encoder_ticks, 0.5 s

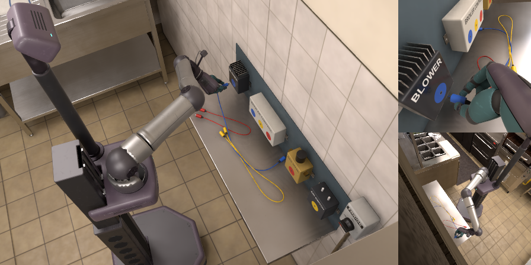R joints -30 86 60 61 66 -95 9, 562 429 123, 67 21 -72, 20 -98 -10, 4, tips 16 33 124, 16 58 126, 6 45 63, -10 43 55, -22 42 50. Torso joints 831. Base. Camera 240 -713 1541, 8 54 -84, 96 -27 -9
1710,3022,2731,2740,2804,970,2149,4,16,33,124,16,58,126,6,45,63,-10,43,55,-22,42,50,831,0,0,2048

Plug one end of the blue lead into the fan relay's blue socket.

1709,3029,2719,2723,2790,983,2151,0,18,44,121,17,46,122,6,44,63,-11,43,56,-22,42,50,831,0,0,2048
